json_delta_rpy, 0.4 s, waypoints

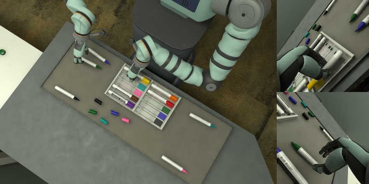R 387 -238 878, 0 0 -100, 100 9 0, 30, tips 13 18 104, 18 60 105, 3 61 105. L 327 -6 860, -15 3 -99, -99 4 15, 11, tips 14 -26 105, 17 -49 106, 4 -49 106. Base. Camera 556 161 1893, -16 -10 -98, -54 84 0

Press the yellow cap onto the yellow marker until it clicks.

{"right": {"position": {"x": 0.0, "y": 0.6, "z": 0.2}, "rotation": {"roll": 0.1, "pitch": 0.0, "yaw": 0.0}, "thumb": {"thumb_x": 0.5, "thumb_y": 0.4, "thumb_z": 0.3}, "index": {"index_x": 0.0, "index_y": -0.8, "index_z": 0.0}}, "left": {"position": {"x": 0.0, "y": 0.1, "z": -12.9}, "rotation": {"roll": -0.2, "pitch": 0.1, "yaw": -0.7}, "grip": 0.00, "thumb": {"thumb_x": 0.0, "thumb_y": -13.0, "thumb_z": -4.0}, "index": {"index_x": 0.1, "index_y": 9.1, "index_z": -2.9}, "middle": {"middle_x": -1.0, "middle_y": 5.0, "middle_z": -2.0}}}
